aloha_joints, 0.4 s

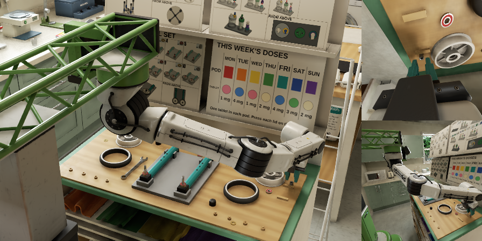R joints 82 75 -99 66 -95 58 -16, 803 -398 50, 32 0 -95, 0 100 0, 21. Torso joints 503. Base. Camera -693 -661 1059, 80 38 -47, 43 -90 1
[1.438, 1.311, -1.730, 1.153, -1.654, 1.005, -0.278, 0.23, 0.503, 0.000, 0.000, 0.000]

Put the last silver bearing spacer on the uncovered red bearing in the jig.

[1.403, 1.275, -1.733, 1.085, -1.656, 0.978, -0.312, 0.00, 0.503, 0.000, 0.000, 0.000]
